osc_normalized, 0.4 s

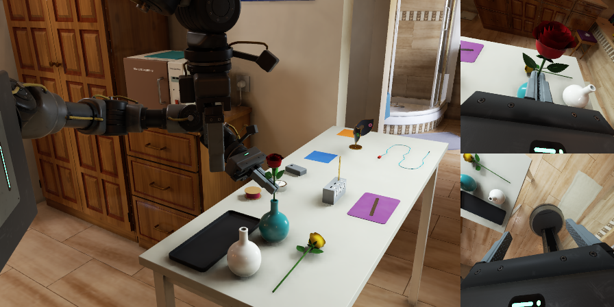R 454 50 386, 0 0 -100, 0 -100 0, 110. L 622 393 145, 60 -64 -48, -73 -68 1, 3. Camera 414 -565 613, 10 93 -36, 99 -12 -3

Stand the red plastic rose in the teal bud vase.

[0.000, 0.000, 0.000, 0.000, 0.000, 0.000, -1.00, 0.002, 0.002, -0.045, 0.000, 0.000, 0.000, 1.00]
